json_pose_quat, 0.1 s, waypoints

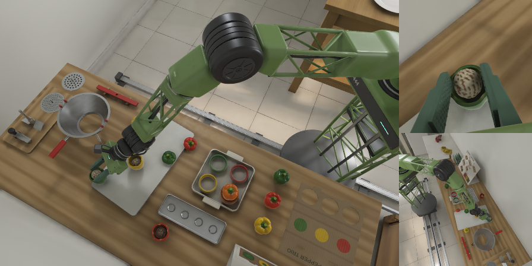R 1211 15 78, 82 21 -53, 24 -97 0, 39. Base. Camera 908 403 1055, -11 -43 -90, -97 24 1
{"arm": {"position": [1.211, 0.015, 0.078], "rotation": [0.060, -0.868, -0.106, -0.481], "gripper": 0.039}, "base": [0.000, 0.000, 0.000]}

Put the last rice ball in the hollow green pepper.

{"arm": {"rotation": [0.063, -0.867, -0.110, -0.481], "gripper": 0.047}}
